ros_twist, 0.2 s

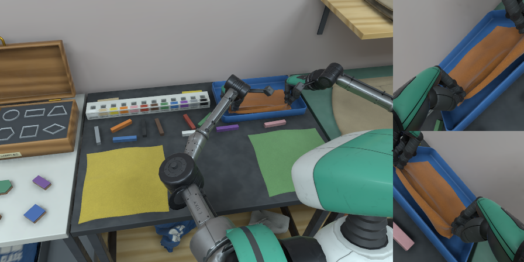R 741 -167 837, 8 2 -100, 95 29 8, 0, tips 15 39 125, 21 50 126, 5 46 125, -12 47 122, -28 49 110. L 746 40 829, 7 -1 -100, -96 26 -7, 0, tips 15 -46 123, 22 -48 125, 6 -47 125, -13 -47 122, -28 -49 110. Base. Camera -73 355 1593, 68 -14 -72, -20 -98 1

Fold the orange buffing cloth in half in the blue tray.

right_twist: {linear: {x: 0.006, y: -0.001, z: 0.039}, angular: {x: 0.00, y: 0.00, z: 0.00}}
right_gripper: {position: 0.000}
right_thumb: {thumb_x: 0.000, thumb_y: 0.000, thumb_z: 0.000}
right_index: {index_x: 0.000, index_y: 0.000, index_z: 0.000}
right_middle: {middle_x: 0.000, middle_y: 0.000, middle_z: 0.000}
right_ring: {ring_x: 0.000, ring_y: 0.000, ring_z: 0.000}
right_little: {little_x: 0.000, little_y: 0.000, little_z: 0.000}
left_twist: {linear: {x: 0.007, y: -0.001, z: 0.038}, angular: {x: 0.00, y: 0.00, z: 0.00}}
left_gripper: {position: 0.000}
left_thumb: {thumb_x: 0.000, thumb_y: 0.000, thumb_z: 0.000}
left_index: {index_x: 0.000, index_y: 0.000, index_z: 0.000}
left_middle: {middle_x: 0.000, middle_y: 0.000, middle_z: 0.000}
left_ring: {ring_x: 0.000, ring_y: 0.000, ring_z: 0.000}
left_little: {little_x: 0.000, little_y: 0.000, little_z: 0.000}
cmd_vel: {linear: {x: 0.000, y: 0.000}, angular: {z: 0.00}}
